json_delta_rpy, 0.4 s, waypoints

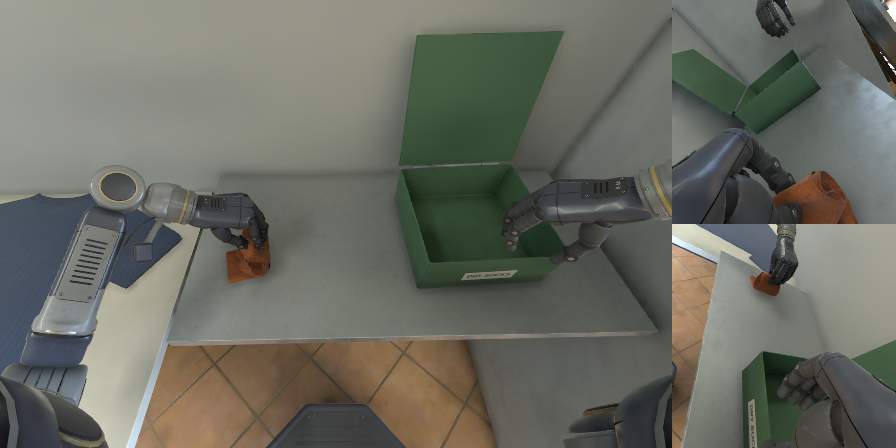R 348 -296 181, 0 0 -100, 47 88 0, 46, tips 15 17 125, 21 77 125, 4 77 125, -12 78 122, -27 80 110. L 438 156 67, 7 -29 -95, -17 94 -30, 5, tips 15 -29 124, 22 -49 125, 7 -49 127, -13 -47 122, -28 -49 110. Base. Head 0 52. Camera 108 0 544, 62 0 -78, 0 -100 0

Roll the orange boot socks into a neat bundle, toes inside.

{"right": {"position": {"x": 0.2, "y": -0.3, "z": 0.1}, "thumb": {"thumb_x": -0.4, "thumb_y": -0.6, "thumb_z": 0.3}, "index": {"index_x": 0.0, "index_y": 0.1, "index_z": 0.0}, "middle": {"middle_x": 0.0, "middle_y": 0.2, "middle_z": 0.2}, "ring": {"ring_x": 0.0, "ring_y": 0.1, "ring_z": 0.0}, "little": {"little_x": 0.1, "little_y": 0.2, "little_z": 0.0}}, "left": {"position": {"x": -3.9, "y": 15.6, "z": 4.9}, "rotation": {"roll": -16.2, "pitch": -2.6, "yaw": 3.0}, "grip": 0.00, "thumb": {"thumb_x": 3.7, "thumb_y": -35.2, "thumb_z": -14.9}, "index": {"index_x": -3.1, "index_y": 20.1, "index_z": -10.1}, "middle": {"middle_x": -2.5, "middle_y": 11.0, "middle_z": -6.6}, "ring": {"ring_x": 0.2, "ring_y": -0.1, "ring_z": -0.4}, "little": {"little_x": 0.1, "little_y": 0.0, "little_z": 0.0}}, "base": {"forward": 0.0, "left": -0.1, "turn_left": 0.0}}
